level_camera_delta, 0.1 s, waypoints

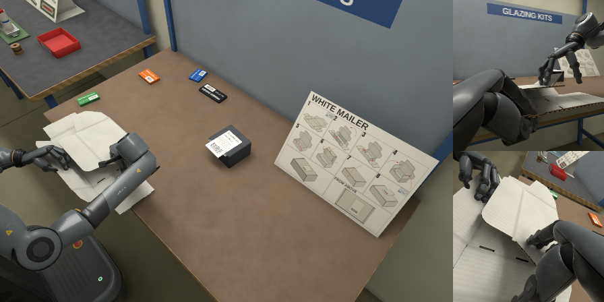R -373 884 641, -15 98 -9, -51 0 86, 96, tips 17 -13 122, 29 102 125, 6 109 125, -18 107 121. L -586 910 657, 75 62 -26, -62 49 -62, 0, tips 17 -36 122, 24 -48 123, 6 -55 123, -14 -59 119. Base. Camera 1811, 0 78 63, 100 0 0

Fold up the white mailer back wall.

R500514496492499499492t501500500i501504498m500488503r500500500 L502500501499500501500t507470487i499517491m500512493r500501500 B500500500
